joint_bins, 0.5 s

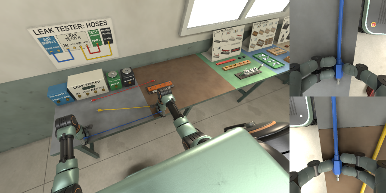R joints 10 8 84 8 -94 0, 476 -290 3, 0 0 -100, 100 -1 0, 12, tips 0 -16 130, 12 12 131, -12 13 131. L joints 11 1 84 1 -95 0, 480 244 4, 0 0 -100, -100 0 0, 11, tips 0 16 130, 12 -11 131, -12 -13 131. Torso joints 800. Base. Camera 123 -28 754, 57 -22 -79, -36 -93 0

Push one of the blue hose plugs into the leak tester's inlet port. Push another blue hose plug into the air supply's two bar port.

128 128 128 128 128 128 0 128 130 127 128 126 128 128 126 128 128 128 128 128 128 128 0 128 124 127 128 128 127 128 132 127 128 128 128 128
